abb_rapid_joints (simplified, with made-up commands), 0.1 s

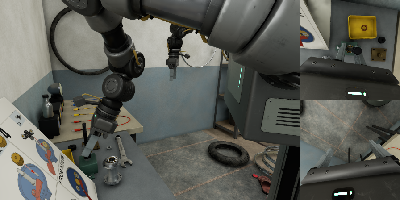R joints -18 125 14 117 -67 26 133, 395 -495 1008, 0 0 -100, 0 100 0, 110. L joints 113 5 -131 113 -69 -13 48, 541 175 871, 42 28 -87, 56 -83 0, 26. Torso joints 665. Camera 231 547 1146, 28 -92 -26, -96 -29 1
T_ROB_R: MoveAbsJ [-18.4,125.3,14.3,116.9,-67.0,25.9,132.6], v10, fine, tool0;
T_ROB_R: g_MoveTo 110.0;
T_ROB_L: MoveAbsJ [112.5,4.7,-130.6,113.1,-68.7,-13.5,48.0], v10, fine, tool0;
T_ROB_L: g_MoveTo 25.9;
Set_torso [665.4];

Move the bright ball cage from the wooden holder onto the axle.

T_ROB_L: MoveAbsJ [112.4,4.6,-130.6,113.1,-68.7,-13.5,48.0], v10, fine, tool0;
T_ROB_L: g_MoveTo 40.9;
